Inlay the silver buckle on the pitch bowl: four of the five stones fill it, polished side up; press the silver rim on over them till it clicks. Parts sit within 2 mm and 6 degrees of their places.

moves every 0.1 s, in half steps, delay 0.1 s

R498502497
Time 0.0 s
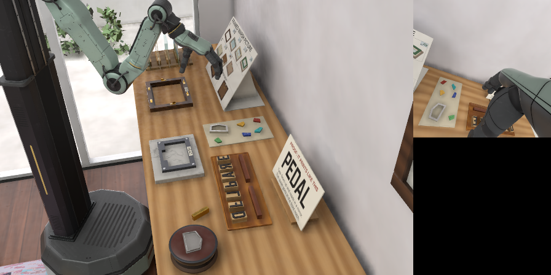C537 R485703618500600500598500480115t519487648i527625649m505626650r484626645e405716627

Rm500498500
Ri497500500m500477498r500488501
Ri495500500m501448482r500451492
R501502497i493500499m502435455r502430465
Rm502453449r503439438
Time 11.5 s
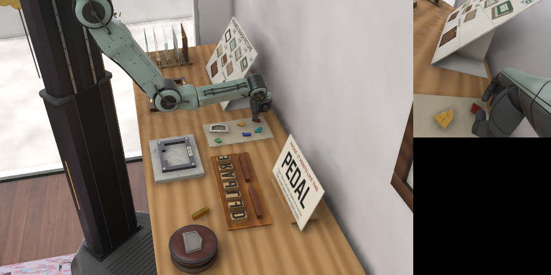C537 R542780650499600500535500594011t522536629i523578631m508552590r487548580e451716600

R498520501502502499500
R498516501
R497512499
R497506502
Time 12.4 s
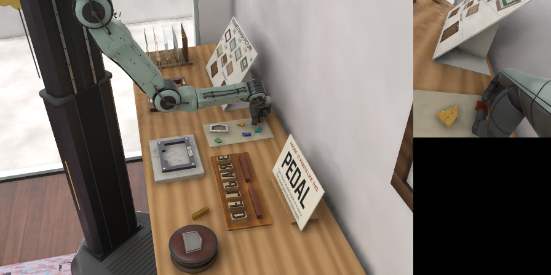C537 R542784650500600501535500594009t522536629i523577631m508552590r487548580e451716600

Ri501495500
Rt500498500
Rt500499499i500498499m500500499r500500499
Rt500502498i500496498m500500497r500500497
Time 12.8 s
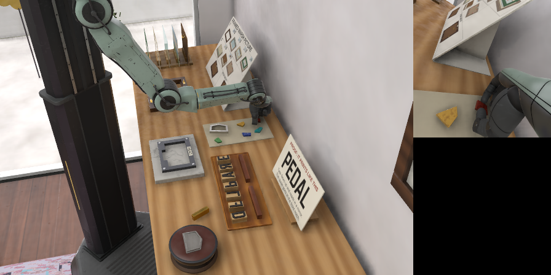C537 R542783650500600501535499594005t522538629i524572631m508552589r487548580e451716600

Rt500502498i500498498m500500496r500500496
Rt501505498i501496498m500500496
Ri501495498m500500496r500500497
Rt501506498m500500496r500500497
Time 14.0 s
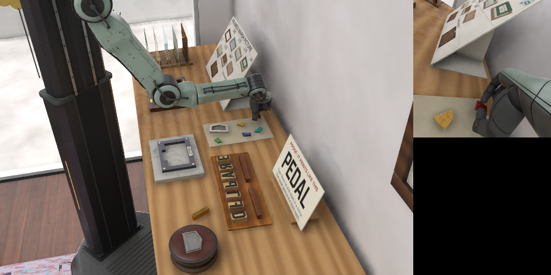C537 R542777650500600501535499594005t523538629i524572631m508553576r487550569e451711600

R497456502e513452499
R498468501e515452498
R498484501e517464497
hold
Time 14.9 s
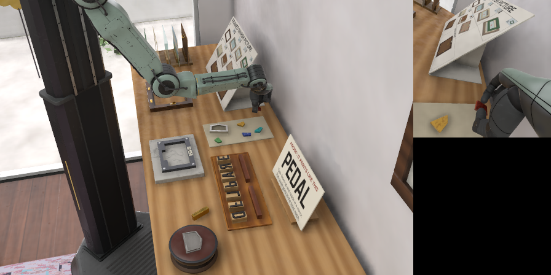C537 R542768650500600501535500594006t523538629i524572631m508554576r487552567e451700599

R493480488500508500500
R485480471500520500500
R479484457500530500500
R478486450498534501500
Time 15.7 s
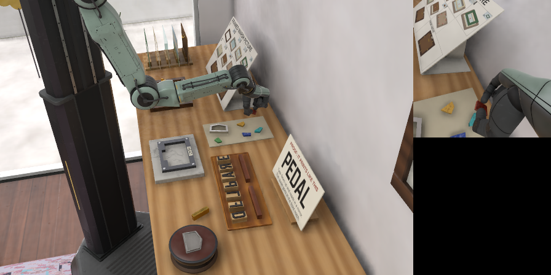C537 R536762633500600501568499573006t523538629i524572631m508554576r487552567e434708593

R476498447497536499500
R478498448497536499500
R478498448498536501500
R478500448500536500500
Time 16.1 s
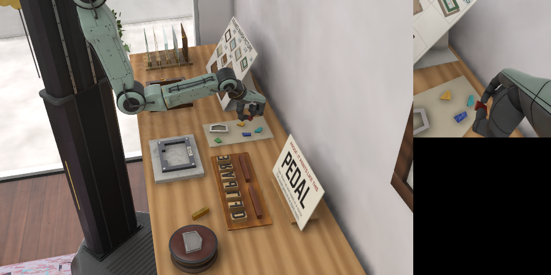C537 R531761621500600501586500551006t523538629i524572631m508554576r487552567e422711590

R477500449500536500500
R477500449497538499500
R478500448497538499500
R478500448498536501500
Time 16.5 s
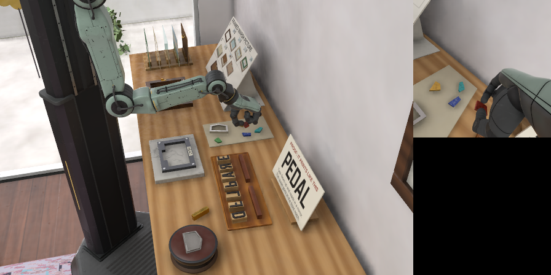C537 R527761609500600501597499525006t523538629i524572631m508554576r487552567e412712588

R478500448498536501500
R478500448498536501500
R477502449498536501500
R477500449498536501500
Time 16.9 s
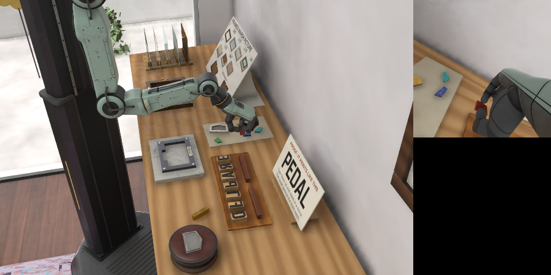C537 R522760597500600501600500497006t523538629i524572631m508554576r487552567e405712588

R477502449498536501500
R478502448497536499500
R478502448497536499500
R477500449498536501500
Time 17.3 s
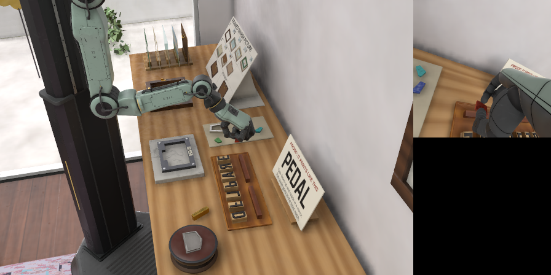C537 R518760585501600501595500469006t523538629i524572631m508554576r487552567e400712587

R477500449498538501500
R478502448498538501500
R478502448498536501500
R478502448498536501500
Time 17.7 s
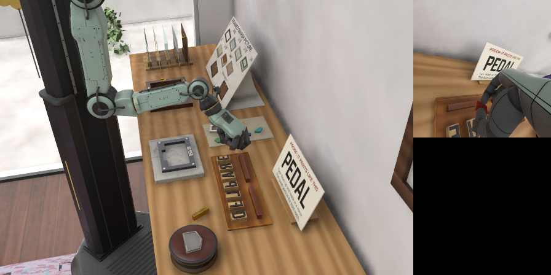C537 R512760571501600501581500441006t523538629i524572631m508554576r487552567e397712588

R478502448498536501500
R478502448498536501500
R478502448498536501500
R477502449499536503500
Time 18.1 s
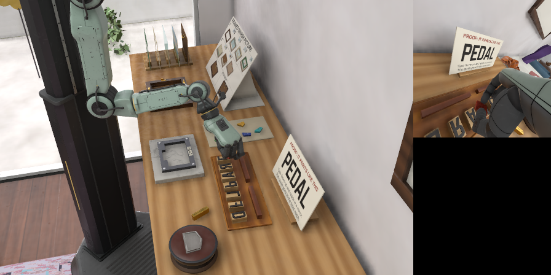C537 R508760559501600501561500421006t523538629i524572631m508554576r487552567e398712588

R477502449499538503500
R478502448498538501500
R479502449498536501500
R479502449498536501500
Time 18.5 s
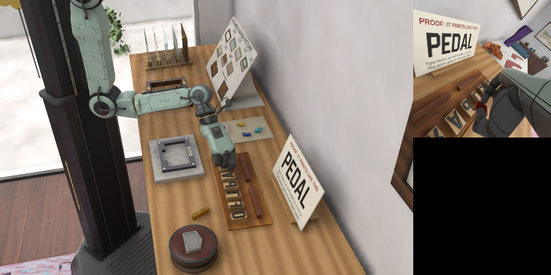C537 R504760549501600501540500408006t523538629i524572631m508554576r487552567e400712588

R478502448498536501500
R478502448499536503500
R480500447499538503500
R480500447498538501500
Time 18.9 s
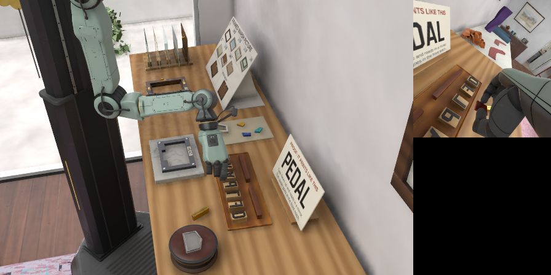C537 R499760537500600501513501401006t523538629i524572631m508554576r487552567e405712587

R478502448498536501500
R477502449498536501500
R478500448500536500500
R478502448500536500500
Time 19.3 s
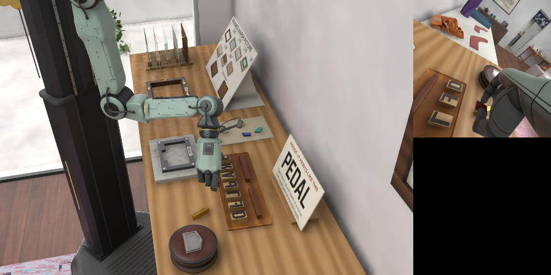C537 R495760525501600501484501401006t523538629i524572631m508554576r487552567e411712585

R480502447498536501500
R478502448498536501500
R479500449498536501500
R484500465499524503500
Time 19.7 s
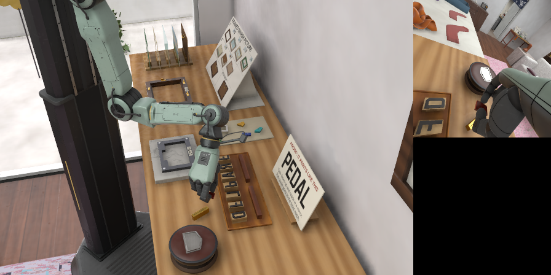C537 R490761513501600501458501409006t523538629i524572631m508554576r487552567e418711581

hold
hold
hold
hold
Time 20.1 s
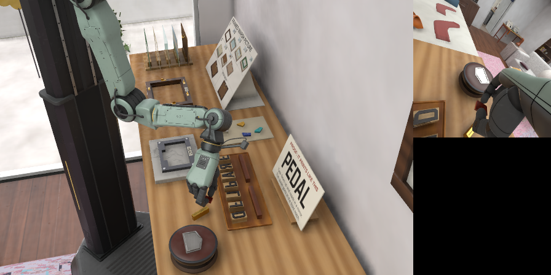C537 R489760510500600500451500413006t523538629i524572631m508554576r487552567e422711579

hold
hold
hold
R499502503
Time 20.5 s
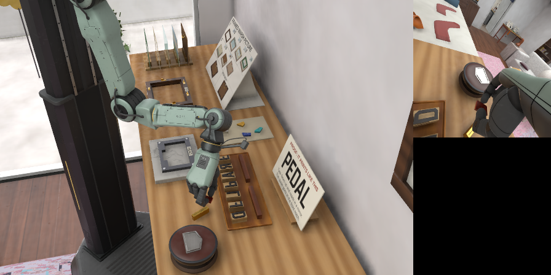C537 R489760510500600500451500413006t523538629i524572631m508554576r487552567e422711579

hold
hold
R488500477499516498500
R480502454499532498500
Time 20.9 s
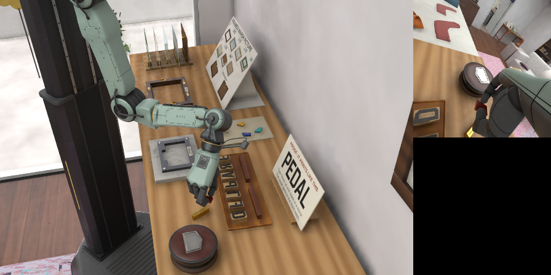C537 R489761508500600500447500415006t523538629i524572631m508554576r487552567e423710578

R479502445500538500500
R477502446500538500500
R478502448500536500500
R477502449500536500500
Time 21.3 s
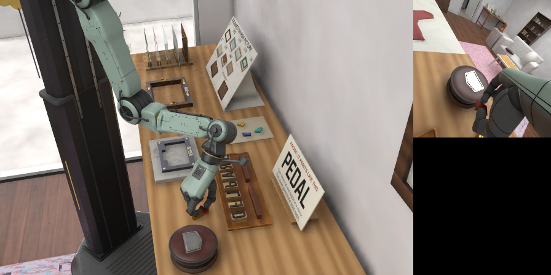C537 R485761497501600500428501431006t523538629i524572631m508554576r487552567e429708572

R478502448498536501500
R477502446498536501500
R477504446500536500500
R478506448500536500500
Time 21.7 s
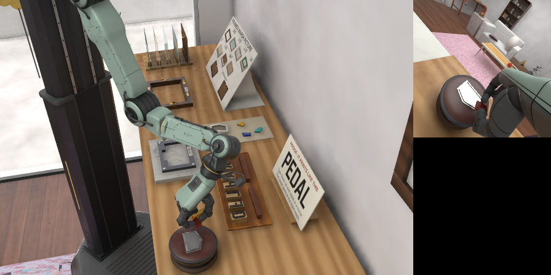C537 R480762485500600500411500454006t523538629i524572631m508554576r487552567e436704562

R479506449500536500500
R479508452500534500500
R481512465500526500500
R487516478498516501500
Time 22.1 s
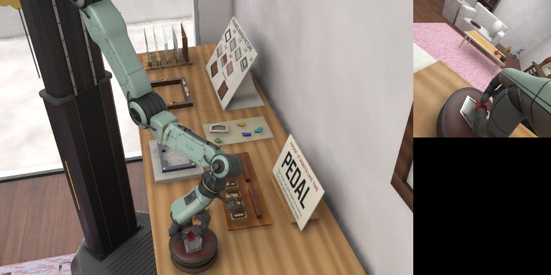C537 R476764474500600500402500479006t523538629i524572631m508554576r487552567e443697549

R492510491498506501500
R496502500500502500500
hold
hold
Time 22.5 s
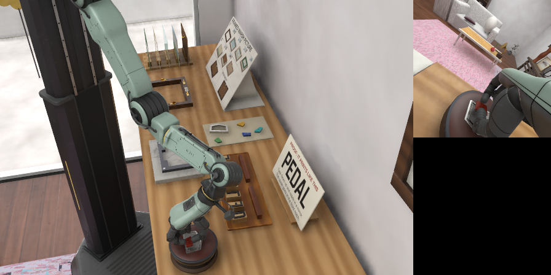C537 R475766471500600500401500484006t523538629i524572631m508554576r487552567e445694545

hold
hold
hold
R497498502
hold
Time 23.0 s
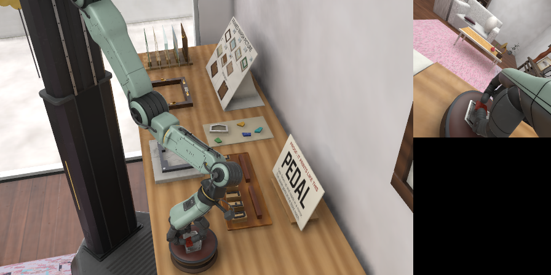C537 R475766471500600500401500484006t523538629i524572631m508554576r487552567e445694545

hold
hold
R498504504
R498508504
R498508501
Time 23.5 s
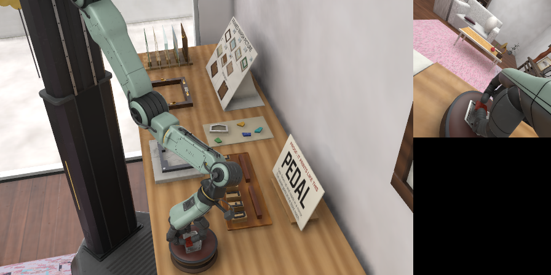C537 R475766472500600500401500484006t523538629i524572631m508554576r487552567e445694545

R498508501
R497508502500498500500
R495506503
R494504501
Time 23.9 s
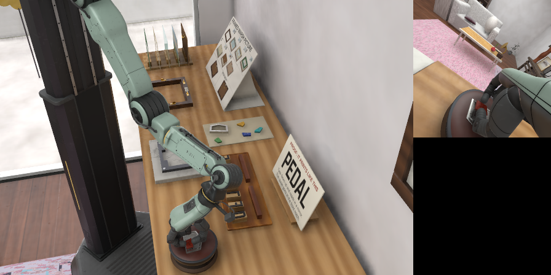C537 R475768471500600500401500483006t523538629i524572631m508554576r487552567e445693544

R495504499
hold
R496506500
hold
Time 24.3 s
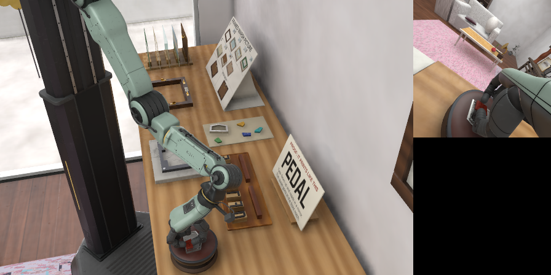C537 R475768471500600500401500483006t523538629i524571631m508554576r487552567e445693544

hold
hold
Rt500503499i500497499
Rt500499500i500501500
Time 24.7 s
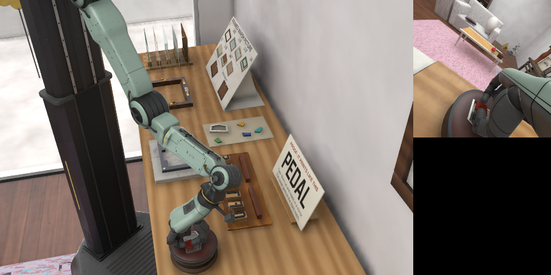C537 R475768471500600500401500483006t523538629i525571631m508554576r487552567e445693544

hold
Rt500499500i500502500
Rt500499500i500502500
Rt500498500i500502500
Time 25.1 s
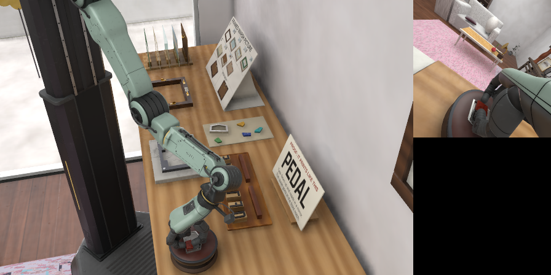C537 R475769471500600500401500483007t522537629i525572631m508554576r487552567e445693544

Rt500497500i500502500
Rt500498500i499503500m500499504r500499504
R498494504t500501500m500498508r500498506
R498484504m500498509r500499506
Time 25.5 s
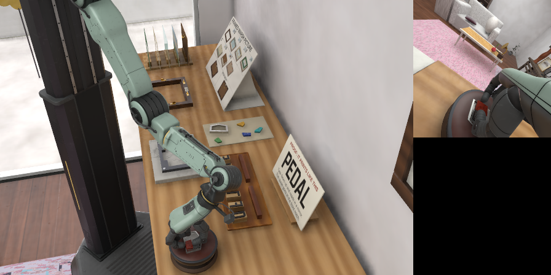C537 R475769471500600500401500483011t522534629i524575630m508554576r487551568e445693544

R500474512496498498500t500502499m500499508r500499507
R505466525492494495500m500500506r500499506
R508464537490490494500t500500499m500501504r500498506
R513472553486488492500t500502499i500498499r500499502
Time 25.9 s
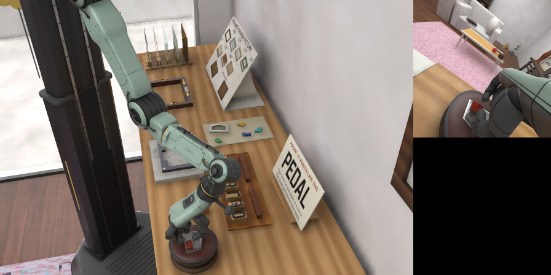C537 R476764473502600498402501481009t522536629i524576631m508552587r487549577e442697548

R516482567482486490500t500501500i500499500m500500501r500500501
R518486578481482488500t500501500i500498500
R523490591480478486500t500500501i500500501
R528494602479478484500
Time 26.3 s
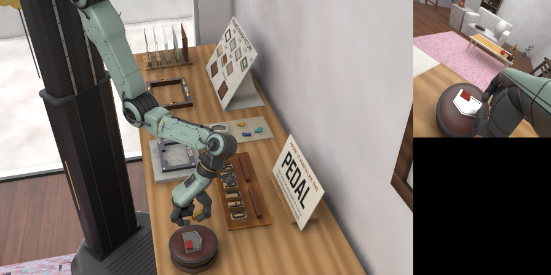C537 R480758486510598486405506469008t522537628i524575630m508552589r487549579e433705564

R529496608480476482500i500501500
R530498610482474481500
R531500607484474481500
R531500607488474484500
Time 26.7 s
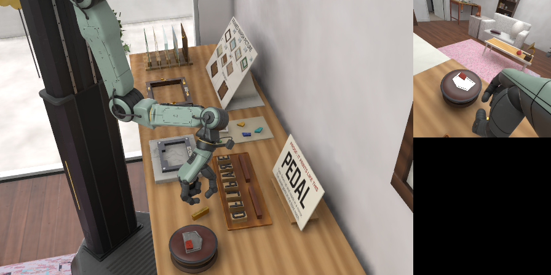C537 R487756508526593474413511452008t522537629i524576631m508552589r487549579e418711581

R531502607493474483500
R533502606495474484500
R533502606497472488500
R533504606499472491500
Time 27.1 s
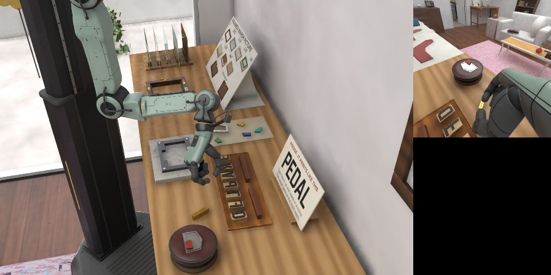C537 R496756534543587474427516433008t522537629i524576631m508552589r487549579e404712588

R533504606503472494500
R533504603505472497500
R536504604505472501500
R537506606506474503500
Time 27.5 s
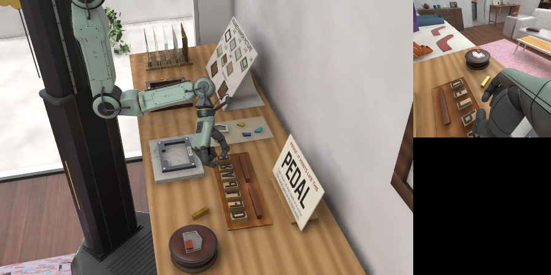C537 R503756556550585484443519420008t522537629i524576631m508552589r487549579e403712587

R537506606507474508500
R536506604507472512500
R539508605506472518500
R539508605504474519500
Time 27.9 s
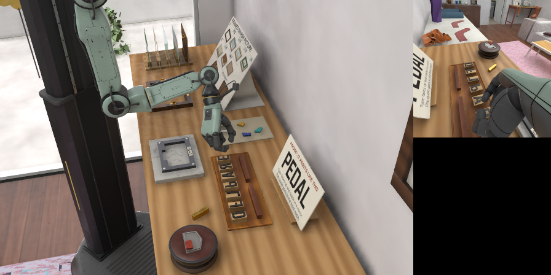C537 R511757577547588495456518412008t522537629i524576631m508552589r487549579e409712589

R539510605502474522500
R539514605501472525500
R540518604499474526500
R537522599497476527500
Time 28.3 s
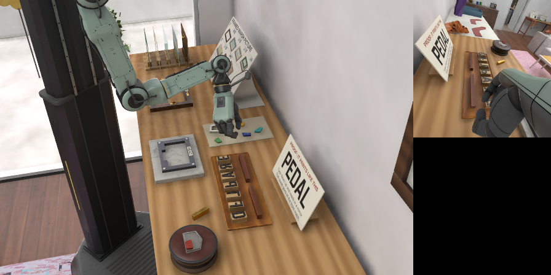C537 R519759599532595503471513405008t522537629i524576631m508552589r487549579e424710596

R533528587496478525500
R528534574495480524500
R520540558496482521500
R513548539497484518500
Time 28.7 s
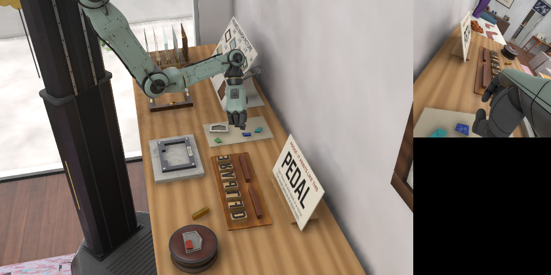C537 R526766618512599502486504401008t522537629i524576631m508552589r487549579e441703608

R508546525497488515500
R503538512498492508500
R500526504499496503500
hold
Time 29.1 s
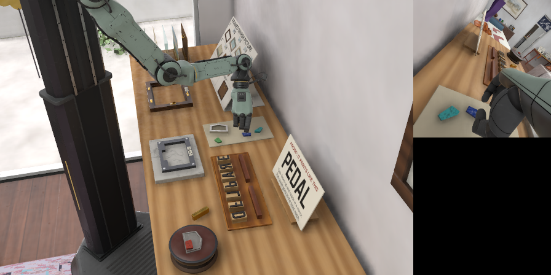C537 R528775624501600500494500400008t522537629i524576631m508552589r487549579e451697615

hold
hold
hold
R498490497502496499500t500496500i500503500
